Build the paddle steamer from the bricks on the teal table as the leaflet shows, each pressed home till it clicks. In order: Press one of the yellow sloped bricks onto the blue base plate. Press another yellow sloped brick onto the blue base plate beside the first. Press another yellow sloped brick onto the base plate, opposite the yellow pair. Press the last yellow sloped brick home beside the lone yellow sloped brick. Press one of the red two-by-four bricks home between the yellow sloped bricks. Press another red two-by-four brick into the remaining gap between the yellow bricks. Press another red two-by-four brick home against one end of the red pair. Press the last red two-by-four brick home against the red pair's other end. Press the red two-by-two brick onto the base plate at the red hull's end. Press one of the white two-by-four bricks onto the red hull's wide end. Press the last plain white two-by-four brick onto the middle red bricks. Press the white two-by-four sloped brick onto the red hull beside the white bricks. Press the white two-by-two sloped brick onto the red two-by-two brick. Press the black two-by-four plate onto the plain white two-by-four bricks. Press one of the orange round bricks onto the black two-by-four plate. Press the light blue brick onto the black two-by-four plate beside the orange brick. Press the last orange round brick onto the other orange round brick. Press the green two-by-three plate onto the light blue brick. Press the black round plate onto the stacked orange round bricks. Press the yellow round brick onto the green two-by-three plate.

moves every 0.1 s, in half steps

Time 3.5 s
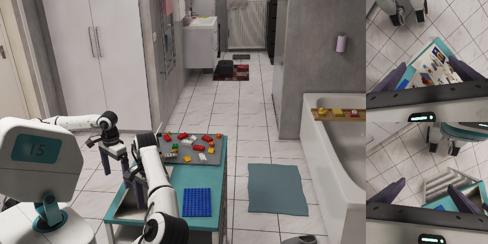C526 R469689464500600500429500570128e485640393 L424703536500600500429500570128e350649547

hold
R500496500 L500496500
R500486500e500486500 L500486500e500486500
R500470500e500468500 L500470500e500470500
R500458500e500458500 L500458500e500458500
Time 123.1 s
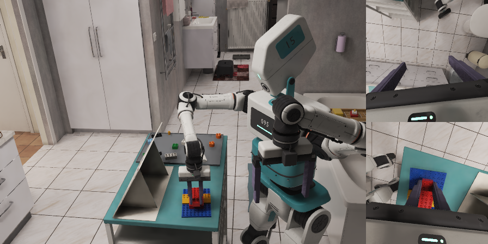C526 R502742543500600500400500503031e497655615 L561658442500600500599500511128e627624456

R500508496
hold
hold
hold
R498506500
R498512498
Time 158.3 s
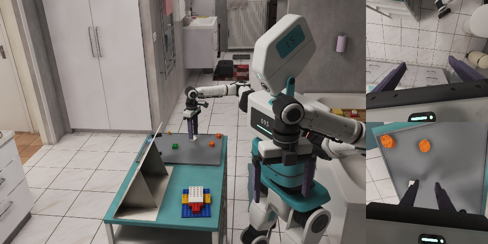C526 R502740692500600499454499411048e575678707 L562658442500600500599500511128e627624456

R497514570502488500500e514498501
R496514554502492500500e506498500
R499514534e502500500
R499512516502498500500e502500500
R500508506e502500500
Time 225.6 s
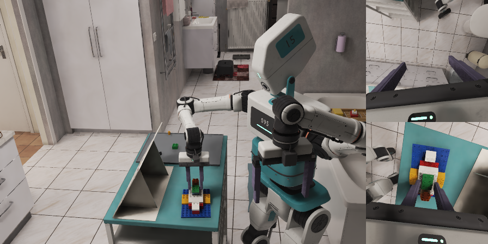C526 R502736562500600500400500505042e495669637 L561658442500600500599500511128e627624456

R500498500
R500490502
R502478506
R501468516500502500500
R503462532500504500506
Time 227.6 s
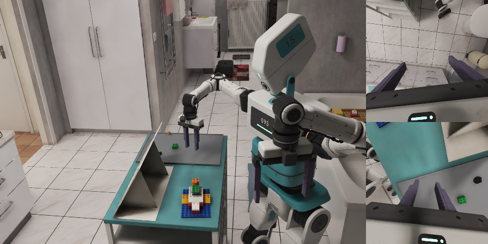C526 R499729641500600499419501558048e543662703 L562658442500600500599500511128e627624456

R463502595502522500500e547500520
R451506588502520500500e524506509
R439510580502520500500
R426514565502518500500
R414518547502516502500
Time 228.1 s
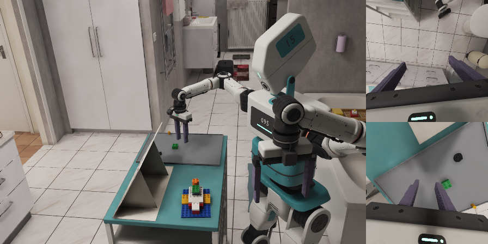C526 R487731663501600499430501572048e548662705 L562657442500600500599500511128e627623456

R405522523502510502500
R400526502502506502500
R404528490
R414528487
R434528488
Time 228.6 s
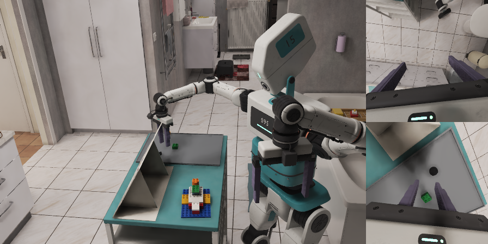C526 R460738667501600500436501577048e529665695 L561658442500600500599500511128e627623456

R452526490
R470522493
R484518495
hold
hold
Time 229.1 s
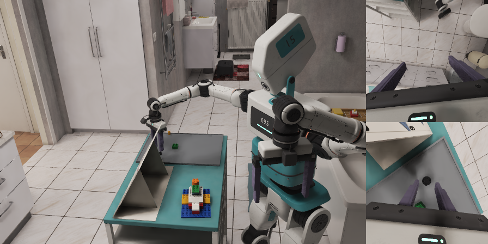C526 R453744665500600500436500577048e523667691 L561658442500600500599500511128e627623456

R500500498
hold
R500502500
R500512500
R500524498
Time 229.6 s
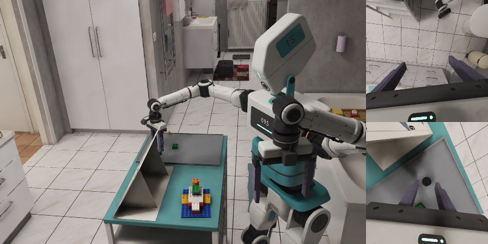C526 R453745665500600500436500577048e523667691 L562658442500600500599500511128e627623456

R500532498
R500532500
R500524500
R500516500
hold
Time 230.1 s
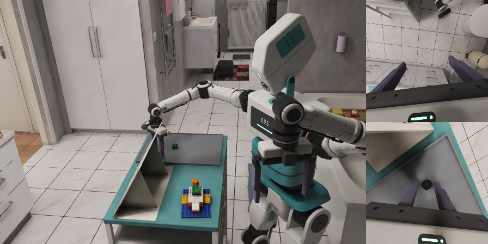C526 R453752665500600500436500577048e522668690 L561658442500600500599500511128e627623456

R500502500
hold
R500500500500500500460
R500500500500500500460
R500500500500500500460
hold
R500500500500500500467
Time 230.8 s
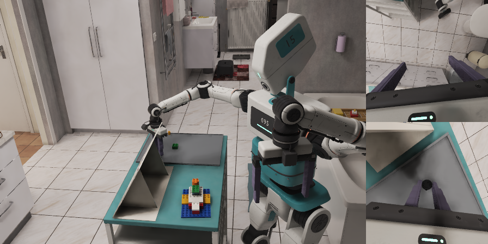C526 R453752665500600500436500577031e522668690 L561658442500600500599500511128e627623456

hold
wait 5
R500490500
R500476498
R502460496
R508448494
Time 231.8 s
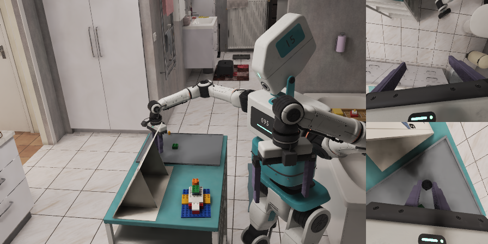C526 R453746665500600500436500577031e523667691 L561658442500600500599500511128e627623456

R515434485
R525428473
R542434455
R556444442
R565464432500498498500
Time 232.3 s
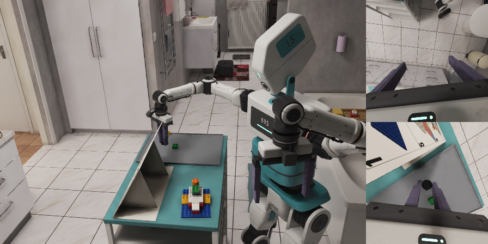C526 R463728653499600501436499576031e527665694 L562658442500600500599500511128e627623456

R571482427
R573490423498498498500
R573494421
R571496419498498498500e486494489 Le502500500
R569496416
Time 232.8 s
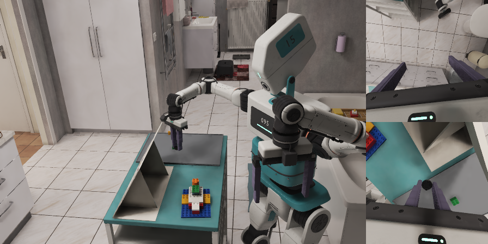C526 R481726634499600500434499575031e527664694 L562658442500600500599500511128e627623456

R557494412500498498500
R547496408
R536498401498498498500
R528498399
R526498397e437496424
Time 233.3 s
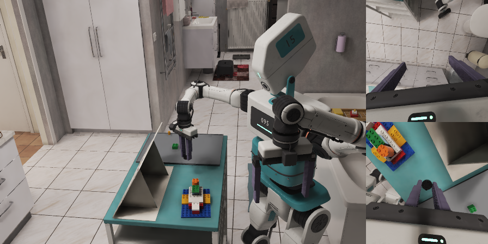C526 R493725606500600500433500574031e512664680 L561658442500600500599500511128e627623456

R526498397500498500500e439494416
R526498397e449494408
R526498399498498500500
R523500411
R521504425
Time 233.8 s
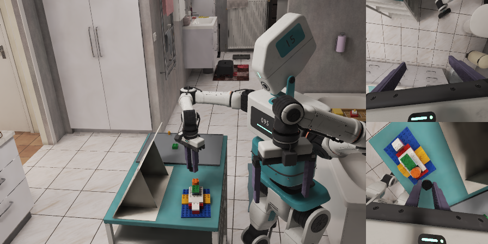C526 R500725579500600501432500574031e499663656 L561658442500600500599500511128e627623456

R516508441
R512512454
R507512470
R503512484
R500510492
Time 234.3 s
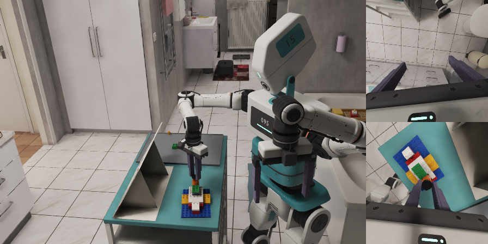C526 R502728570500600500432500574031e496665645 L561658442500600500599500511128e627623456

R500506496
hold
hold
R502506502500496500500
R502510502500494500500
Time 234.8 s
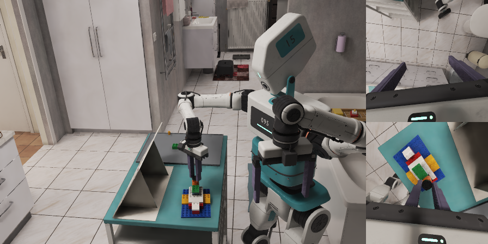C526 R502729570500600500431500572031e496665645 L561658442500600500599500511128e627623456

R500510502
R498508500
R500508500
R500510500
R500512500
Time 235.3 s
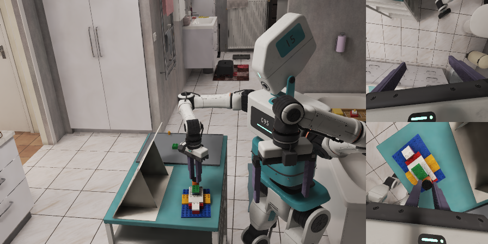C526 R502731570500600500430500572031e496666645 L562657442500600500599500511128e627623456

R500516500
R500520500
R500524500
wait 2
R500528500
R500530500
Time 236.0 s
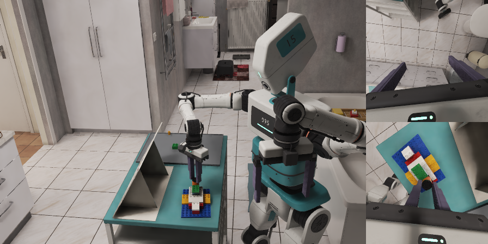C526 R502731570499600500431500572031e496667645 L562657442500600500599500511128e627623456

hold
hold
R500516500
R502498500500500498510
R502496500
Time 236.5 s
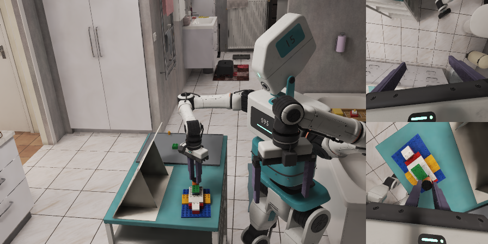C526 R502732570500600500430500572031e496667645 L561658442500600500599500511128e627623456

hold
R500496500
R500496500
R500492500
R500484500
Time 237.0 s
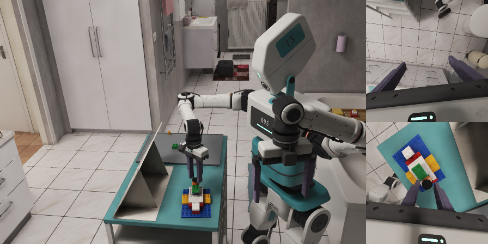C526 R502730570500600500430500572042e496666645 L561657442500600500599500511128e627623456

R500482500
R500484500
hold
R500498500
hold
R500500500500500500460
R500500500500500500460
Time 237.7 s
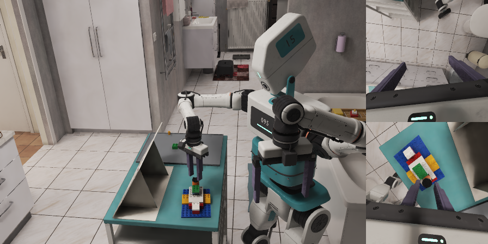C526 R502727570500600500430500572042e496665645 L561658442500600500599500511128e627623456

R500500500500500500460
hold
R500500500500500500479
hold
R500504500
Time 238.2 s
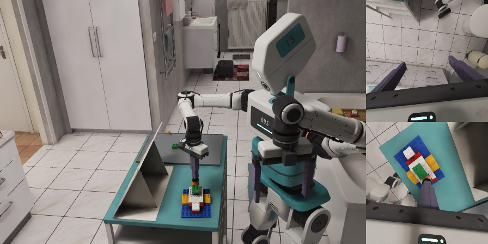C526 R502727570500600500430500572000e496665645 L561658442500600500599500511128e627623456

R500508500
R500512500
R500516500
R500516500
R498518500
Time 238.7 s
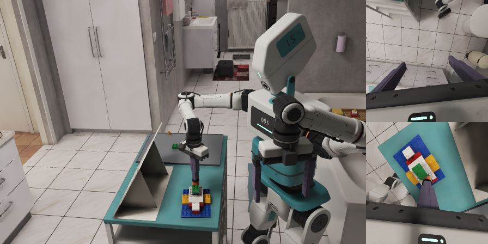C526 R503729570500600500430500572000e496666645 L562657442500600500599500511128e627623456

R498520500
hold
hold
R500506500
R500494500
R500492500e500490502
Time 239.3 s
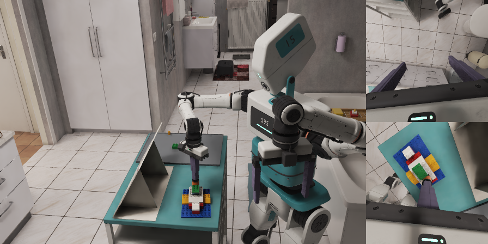C526 R502729570500600500430500572000e496666645 L561658442500600500599500511128e627623456

R500492500e500490504
R498490506e500488504
R495484514e502490512
R491480528
R486482546500500500532
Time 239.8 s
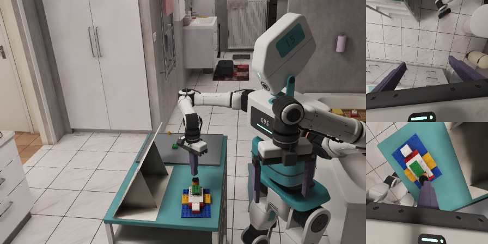C526 R501725574500600500430500572000e496663648 L561658442500600500599500511128e627623456

R480486565
R475492579
R471498591
R468502599
R468504601
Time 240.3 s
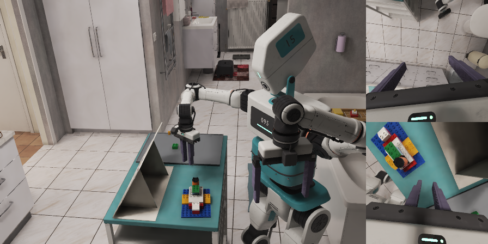C526 R494724598500600499430500572032e505663670 L561658442500600500599500511128e627623456

R468504601502498500500
R468506601
R468506601
R468506601
R468506599
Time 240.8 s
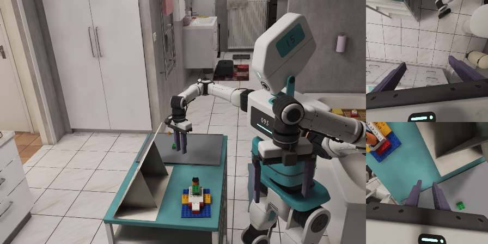C526 R485725626500600500430500571032e521664690 L561658442500600500599500511128e627623456

R470506599
R470506601500498500500
R470506601
R470508601
R472510601
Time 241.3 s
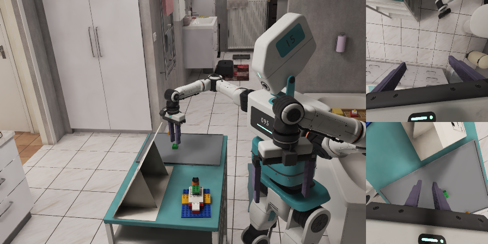C526 R478727651500600499429501570032e536663699 L562658442500600500599500511128e627623456

R472510601
R472510601
R474510601e522504511
R476514601e516504509
R476516601502498500500e510502506
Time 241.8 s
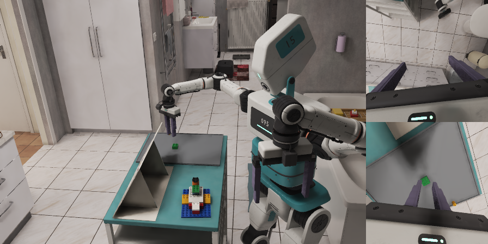C526 R471730682500600499429501570032e543663703 L561657442500600500599500511128e627624456

R478516601e504500504
R480520601e500502500
R482522601
R486526600
R489528594
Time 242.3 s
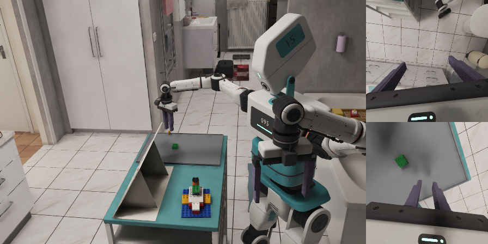C526 R466736709501600499428501570032e541663702 L561658442500600500599500511128e627623456

R489528584502500502500
R490526564
R494524546
R495522526
R497518514
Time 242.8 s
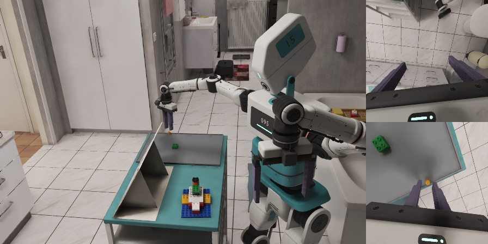C526 R465743723500600500428500570032e535664699 L561658442500600500599500511128e627623456

R498510506
hold
hold
R500512500
R500524500
